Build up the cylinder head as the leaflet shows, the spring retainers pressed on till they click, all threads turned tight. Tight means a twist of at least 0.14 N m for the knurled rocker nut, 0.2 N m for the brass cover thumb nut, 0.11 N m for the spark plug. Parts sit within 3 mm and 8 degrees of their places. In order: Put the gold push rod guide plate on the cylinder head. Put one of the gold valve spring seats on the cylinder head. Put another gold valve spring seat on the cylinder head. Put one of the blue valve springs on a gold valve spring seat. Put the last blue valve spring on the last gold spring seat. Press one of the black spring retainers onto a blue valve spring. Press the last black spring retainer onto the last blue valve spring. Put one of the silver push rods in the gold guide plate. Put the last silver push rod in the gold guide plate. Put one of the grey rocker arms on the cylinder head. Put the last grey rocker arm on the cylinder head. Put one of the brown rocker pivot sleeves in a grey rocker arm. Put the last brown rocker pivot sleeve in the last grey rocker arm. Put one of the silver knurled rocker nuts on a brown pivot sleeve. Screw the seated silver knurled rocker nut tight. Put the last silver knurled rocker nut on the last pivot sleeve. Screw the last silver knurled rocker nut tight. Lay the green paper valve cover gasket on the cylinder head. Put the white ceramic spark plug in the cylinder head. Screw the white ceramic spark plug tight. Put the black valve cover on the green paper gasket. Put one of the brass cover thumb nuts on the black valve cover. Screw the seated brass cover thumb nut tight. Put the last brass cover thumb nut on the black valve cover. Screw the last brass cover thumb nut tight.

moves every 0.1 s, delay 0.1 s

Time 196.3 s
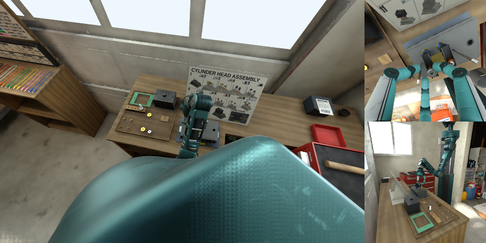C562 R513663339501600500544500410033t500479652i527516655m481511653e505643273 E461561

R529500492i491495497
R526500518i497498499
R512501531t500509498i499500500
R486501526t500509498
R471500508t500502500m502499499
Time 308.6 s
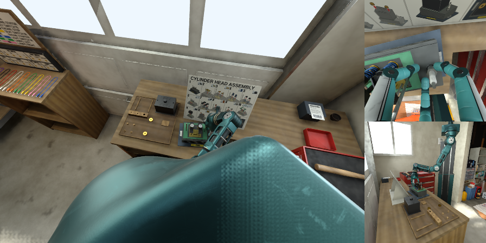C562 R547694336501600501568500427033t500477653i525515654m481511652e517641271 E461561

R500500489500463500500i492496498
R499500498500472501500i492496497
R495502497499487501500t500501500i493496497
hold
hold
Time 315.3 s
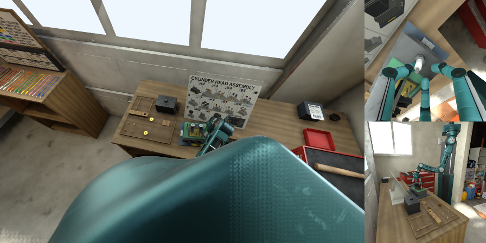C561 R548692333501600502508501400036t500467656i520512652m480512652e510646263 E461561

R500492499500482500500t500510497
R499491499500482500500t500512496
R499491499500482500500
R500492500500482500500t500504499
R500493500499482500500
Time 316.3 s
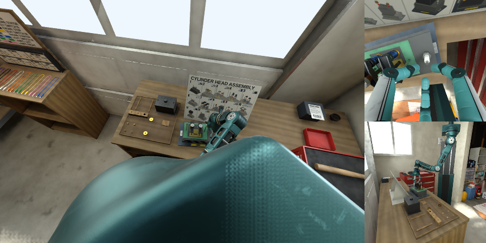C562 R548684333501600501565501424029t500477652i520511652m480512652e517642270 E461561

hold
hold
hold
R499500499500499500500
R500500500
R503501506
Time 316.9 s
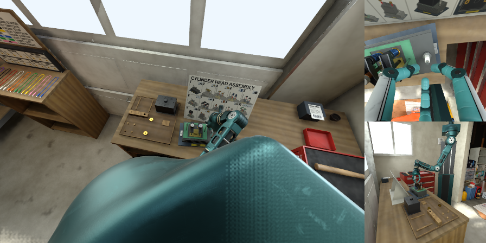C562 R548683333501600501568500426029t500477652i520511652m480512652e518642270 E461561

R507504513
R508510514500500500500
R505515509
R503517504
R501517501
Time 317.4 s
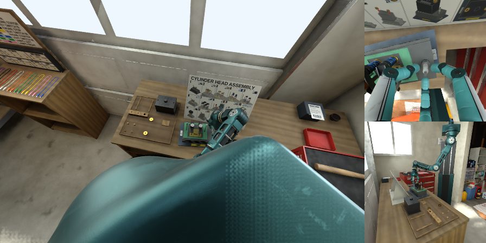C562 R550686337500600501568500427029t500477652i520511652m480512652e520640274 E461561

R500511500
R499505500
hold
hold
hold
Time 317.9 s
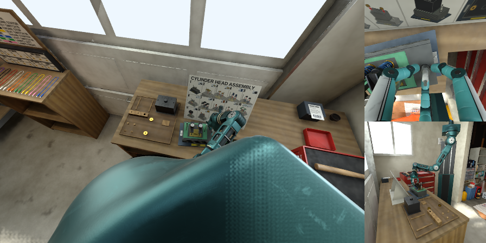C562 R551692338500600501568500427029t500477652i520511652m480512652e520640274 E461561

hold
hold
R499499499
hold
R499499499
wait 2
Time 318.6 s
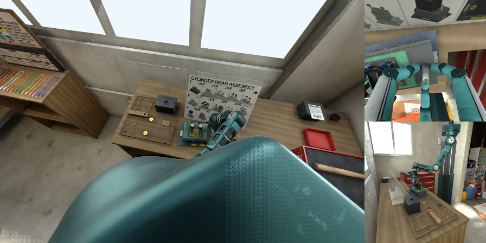C562 R550692338501600501568500427029t500477652i520511652m480512652e520640274 E461561

R491503492499502500500
R487505485499503501500
R504504486499503501500
R526501495i496498499
R527500517
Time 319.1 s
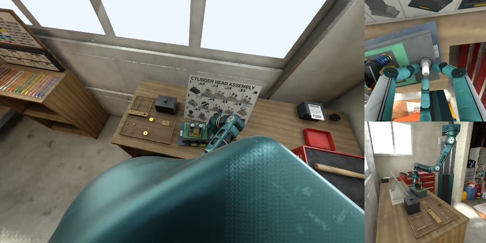C562 R551693333500600500565500424030t500477653i521512653m480512652e518642270 E461561

R516500535
R500499538t500504499
R485499526t500499501
R478504491
R487500469t500499500
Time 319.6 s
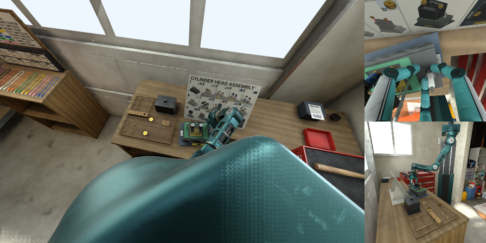C562 R547693341499600500566500425030t500478652i520512653m479512652e519638276 E461561

R500500474t500499500
R510502494499496500500i491495497
R513501508500477500500i491495497
R508503509500460500500
R503502507500468501500
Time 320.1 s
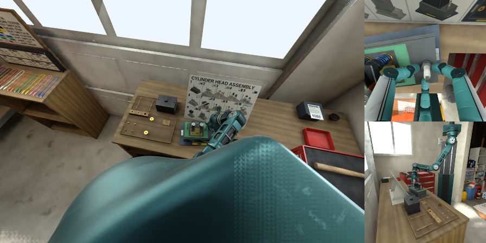C561 R552694338500600500580500440029t500477652i519511652m480512652e523639277 E461561

R499500506500486501500
Ri501501500
Ri501501500
hold
Ri499499500
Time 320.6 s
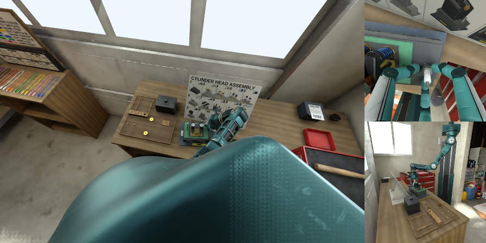C562 R552694338500600500590500457030t500477652i521512652m480512652e526635280 E461561

Rt500503500i499500500m502499500
R500500500501499500500t500505500m504498500
R499500499t500505500i501500500
Rt500505500m504498500
Rt500505500m504498500
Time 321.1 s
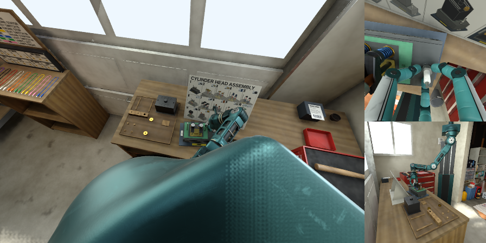C562 R551694338500600500591500458025t500481653i521512653m483510652e525635280 E461561

Rt500503500m504498500
R500501499500501500500t500500499m504498501
R500501499500510500500t500499499m504498500
R500500499500519500500m504498500
R500500499500524500500m505497500
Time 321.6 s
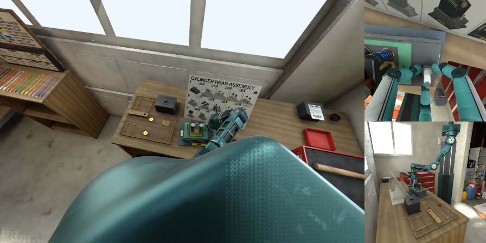C562 R551694338500600500586500449021t500482652i521512653m488507653e524636279 E461561

R501500500500524500500
R501500500500524500500m505497500
R501500500501525499500t500501500m505497500
R501500500501525499500t500504499i496498499m503498498
R501500501500524500500t500508497i492496497m507496495
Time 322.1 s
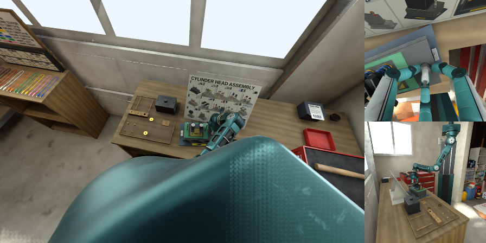C562 R551694338500600500556500417018t500480653i521512652m493504653e520640273 E461561

R501500501500524500500t500512495i489493495m510494492
R503500501500525499500t500511495
R504500501500525499500i494496497m508495495
R505500501500525499500t500509496
R506499500500525499500i493496497m506496496
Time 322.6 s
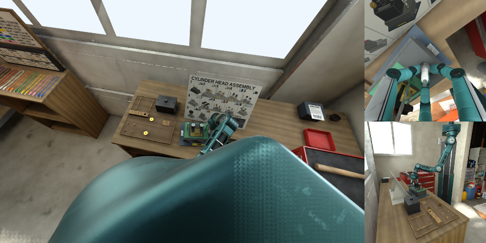C562 R550694338498600500515500401012t500482652i517510651m496503651e515643268 E461561

R507499500500524498500
R508499500500516498500i493495496m503498498
hold
Rt500508496i495496497m501499499
Rt500509496i494496497m506497496
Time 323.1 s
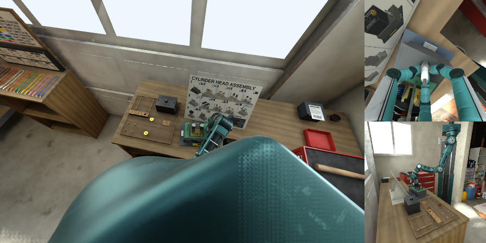C562 R550694338498600500488500401008t500483652i515509650m498501649e512645266 E461561

hold
hold
R503500499500500500500
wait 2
R504500499
R501500500500500500500
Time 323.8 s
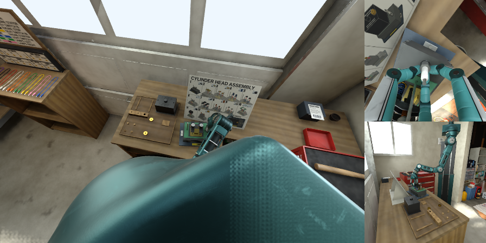C562 R548695338497600501489501401007t500483652i515509650m499501649e511645266 E461561

hold
hold
hold
R500500500500500500500
hold
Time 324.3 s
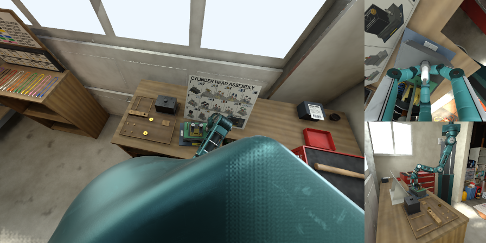C562 R548695338497600501488501401006t500484652i515509650m499500648e511645266 E461561

hold
R501500500
Rt500507497m504498498
Rt500504498i496498499m499500500
Rt500498500i501501501m489506503
Rt500494501i504502502m482510504
Rt500494501i505503502m483510504
Rt500494501i505503502
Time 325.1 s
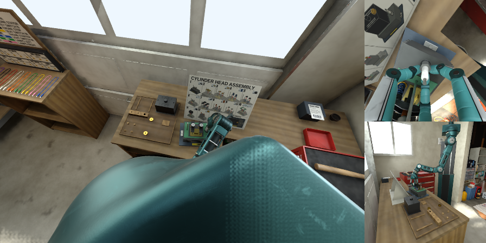C562 R548694338497600501488501401014t500482652i516509651m492505650e511645266 E461561

hold
Rt500497500
R500499499t500498500m498501500
R504487499499500497500t500499500
R509472499t500501500
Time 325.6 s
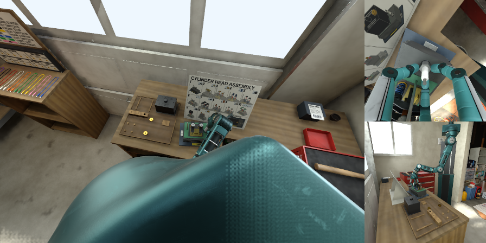C562 R548694338497600501488501401029t500476653i520511652m481511653e511645266 E461561

R506456502500498498500t500502500i499500500
R498448504500495500500
R486451511500493500500
R476460518500492500500
R465477527500491500500
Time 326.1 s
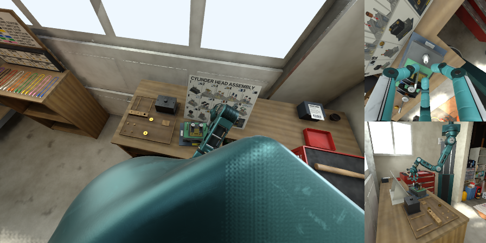C562 R548673340500600501494501400030t500477653i520512653m480512653e513643272 E461561

R456492534501489500500
R450501537501489500500
R449503537502490501500
R448505538502490501500
R449507537502491500500
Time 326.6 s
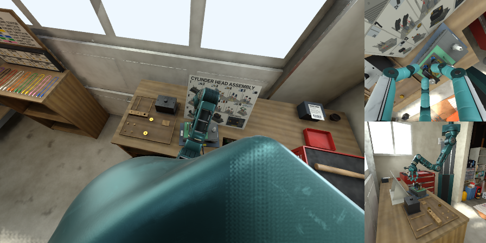C562 R526668357500600503513503401029t500477653i520511652m480512653e508639282 E461561

R448509537502493500500
R448510537502494501500
R448512537501494501500
R449514537502495500500
R450515536502496500500
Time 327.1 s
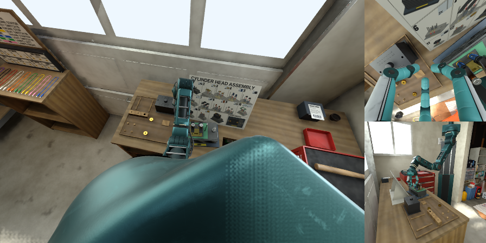C562 R498673377500600504526504404029t500477653i520511652m480512653e499633294 E461561

R452515534502497501500
R461512527502498501500
R473509519
R487505510
R496502504501500500500
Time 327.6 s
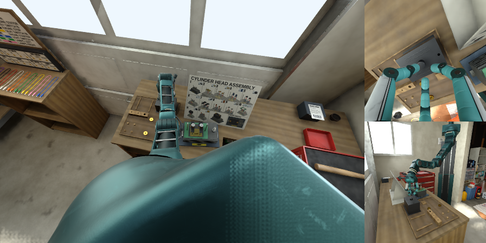C562 R476680392499600505531505405029t500477653i520511652m480512653e489622306 E461561

hold
hold
hold
hold
R511496494500497500500
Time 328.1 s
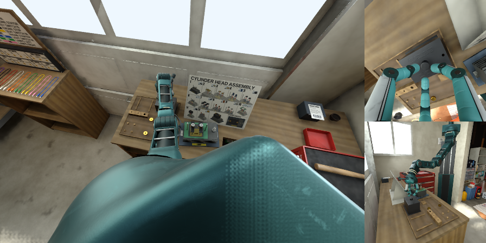C562 R475680394499600506531506405029t500477653i520511652m480512653e488621308 E461561

R524492488499494500500
R538488480499491500500
R546486475499488500500
R551486472499486500500
R552486472498486500500
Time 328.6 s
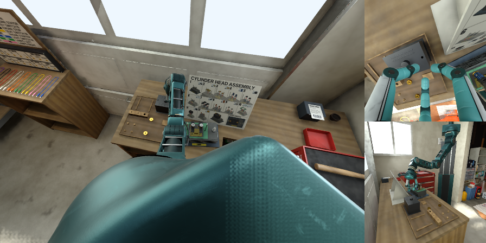C562 R489676386499600506542506410029t500477653i520511652m480512653e496627301 E461561

R551487471498487500500
R550489470498488499500
R551492467498488499500
R551494465497489499500
R550496463498490500500
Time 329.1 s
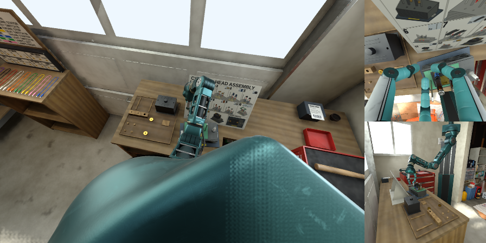C562 R519669368499600504564504423029t500477653i520511652m480512653e510632294 E461561

R549498461498491500500
R548502459498491499500
R545506460498490499500
R541514463498491499500
R535521468498492499500
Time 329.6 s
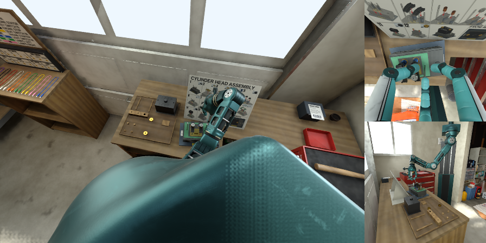C562 R543670348499600502576502436029t500477653i520511652m480512653e521634285 E461561

R523524478499494500500
R511522489499497500500
R503514497
R500506500
hold
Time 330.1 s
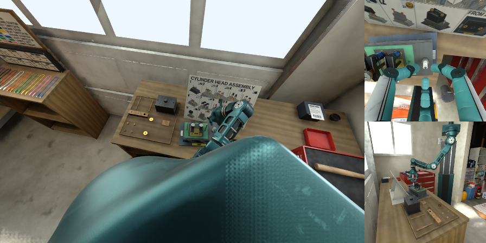C562 R552680340499600500581501441029t500477653i520511652m480512653e525635280 E461561

R500500500
hold
hold
hold
R500509499500499500500
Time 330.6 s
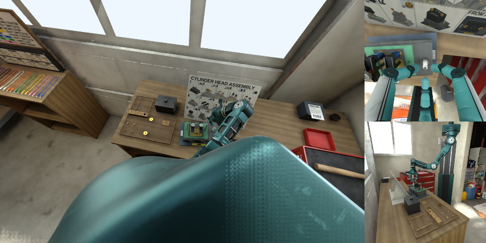C562 R552680340499600500581500441029t500477653i520511652m480512653e525635280 E461561

R501518499
R501524499
R500525500500500499500
R500523500
R500519500
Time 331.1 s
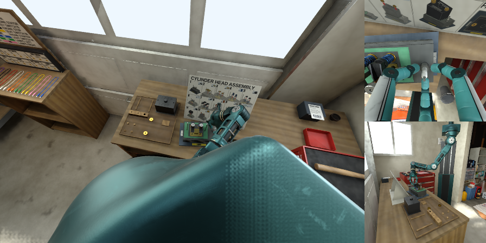C562 R552690340500600499581500442029t500477653i520511652m480512653e524636279 E461561

R500511500
hold
hold
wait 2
Rt500505500i496497500m505497500
hold
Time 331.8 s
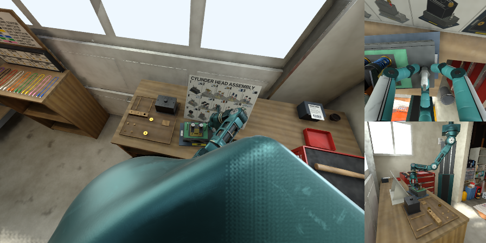C562 R552694340500600500581500442029t500477653i520511652m480512653e524636279 E461561

Rt500505500i495497500
Rt500501500i495497500m505497500
Ri495497500m505497500
R501500499501501500500i499500500m505497500
R500500499501509500500t500505498i496498498m503498498
